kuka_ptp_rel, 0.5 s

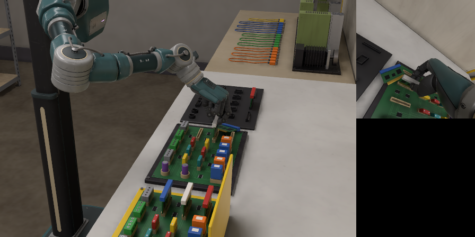R joints 63 57 -79 111 36 -63 67, 572 -184 81, 8 3 -100, 100 -5 8, 6, tips 15 34 124, 24 54 126, 7 56 125, -10 42 56, -22 42 51. Torso joints 770. Base. Camera 791 -1431 697, -24 87 -44, 96 26 0

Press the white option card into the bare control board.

PTP_REL {A1 -2.19, A2 -1.00, A3 -0.48, A4 -2.08, A5 -2.31, A6 2.05, A7 0.70}
GRIP(0.0)
